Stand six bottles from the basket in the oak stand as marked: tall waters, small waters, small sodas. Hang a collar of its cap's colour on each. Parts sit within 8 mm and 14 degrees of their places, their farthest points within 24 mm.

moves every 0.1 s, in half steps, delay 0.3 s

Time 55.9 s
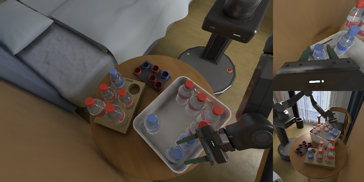C565 R522640255419553477473500596057e590547334

R496504501
hold
hold
hold
hold
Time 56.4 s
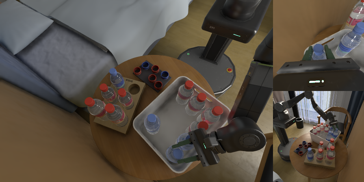C565 R518645254419554477473500596033e587553332

hold
R500488503500500500497
R500476503
R499452501
R501432501
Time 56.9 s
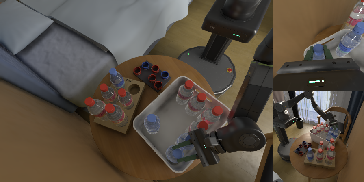C565 R518644254419554477473500596034e588553332

R501412501
R500400503
R497392506
R495392510
R491394519
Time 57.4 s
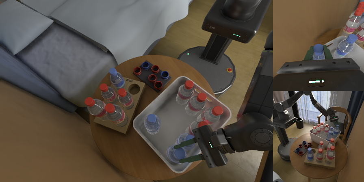C565 R518625254419554477473500596033e590541337

R485400531
R477406546
R469416558499502501500
R462430571499504501500
R457444580501506501500
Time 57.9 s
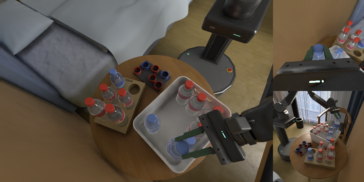C565 R515600259419554477473500596033e592527346

R456458587501506501500
R454468592500506500500
R451478594500506500500
R451486594500506500500
R451494594500506500500
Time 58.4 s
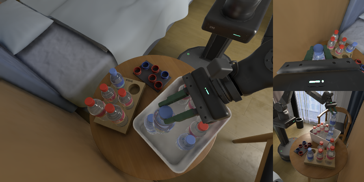C565 R504585280418554480477500597033e589513361

R451500594499506501500
R451508594499508501500
R453516593500508500500
R454528589501506501500
R457538586501504501500
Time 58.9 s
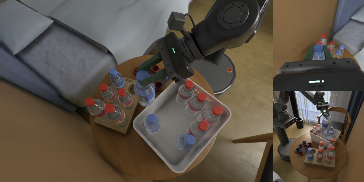C565 R490584305417553485482500598033e584504376

R460552581500504500500
R465564571500504500500
R472576558
R478586547500502500500
R484592536
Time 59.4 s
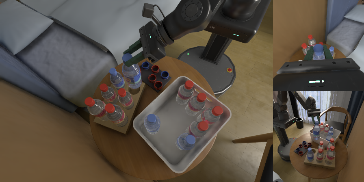C565 R477597330416554489487500599033e572505385

R488594525
R495584515
R500570508
R501548504
R503526503
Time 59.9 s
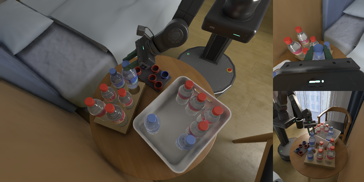C565 R472623339416554490488500599033e556516383

R504508502
R503500500
hold
hold
hold
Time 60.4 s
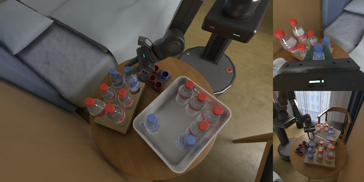C565 R472630340416554490488500599033e552521381

hold
R504496502
R506496500
hold
hold
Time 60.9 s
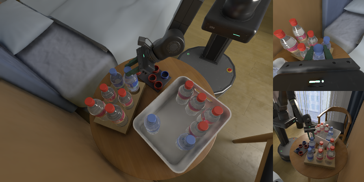C565 R472630339416554490488500599033e552521381

hold
R503504500
R503514500
R503518500
R503520500
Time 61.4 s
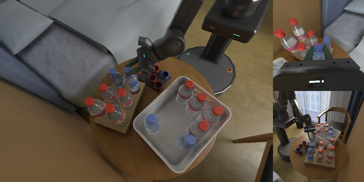C565 R472630339416554490488500599033e552521381

R501520501
R501522501
R503528500
R504532502
R503526503
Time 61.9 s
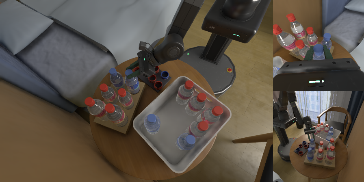C565 R472637339416554490488500599033e549524379

R503516503500500500524
R504506502
R503500500
hold
hold
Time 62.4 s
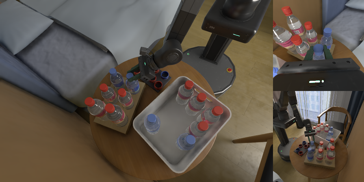C565 R472644339416554490488501599033e545530377

hold
hold
hold
R511488503
R522478507
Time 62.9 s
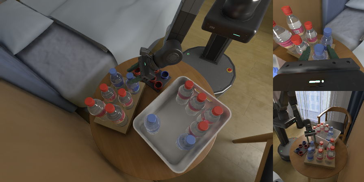C565 R472644339416554490488500599057e545530377

R542466516500502500500
R561460528500506500500
R579468544500512497500
R588482554500516497500
R590496564500522494500
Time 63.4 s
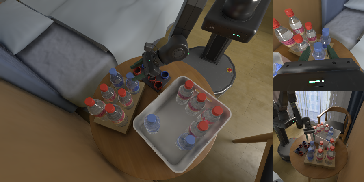C565 R479639342416554491489500599057e549525378

R589512567500526494500
R582532568500528494500
R572550566500528494500
R557570559500524494500
R539586548502518496500
